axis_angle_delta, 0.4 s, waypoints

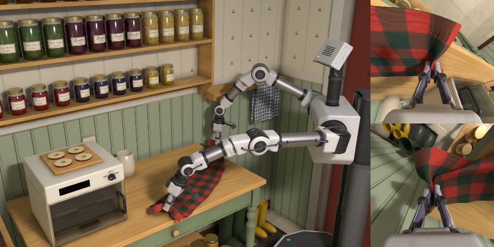R 636 -252 38, 4 -3 -100, 19 98 -2, 7. L 799 487 40, 39 4 -92, 25 96 15, 5. Camera 482 1867 971, 15 -92 -36, -99 -16 -1

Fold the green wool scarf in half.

right position: -0.2 -0.9 -0.2; rotation: -0.86 0.00 -0.52 0.7; gripper: 0.6
left position: 0.8 2.4 0.2; rotation: 0.40 -0.84 0.37 5.1; gripper: 4.5
